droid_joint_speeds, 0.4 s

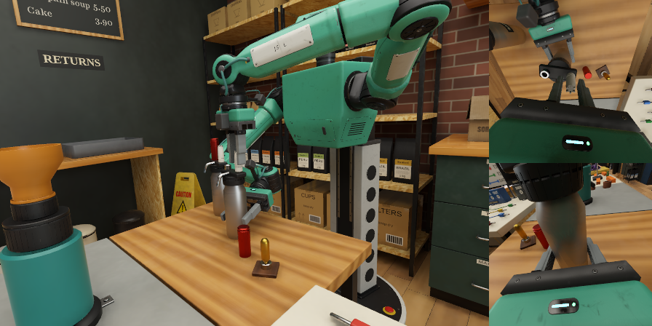R joints 54 7 -92 95 -22 -64 -94, 595 181 53, 87 42 -25, 44 -90 0, 60. L joints 114 40 -116 101 106 -77 56, 591 207 214, 0 0 -100, -2 100 0, 29. Torso joints 617. Base. Camera 908 788 323, -49 -85 -18, -86 51 -6

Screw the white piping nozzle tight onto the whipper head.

[0.00, 0.00, 0.00, 0.00, 0.00, 0.00, 0.00, 0.56, 0.07, -0.03, -0.10, 0.00, 0.06, 0.07, 1.40, 0.96, 0.000, 0.000, 0.000, 0.000]
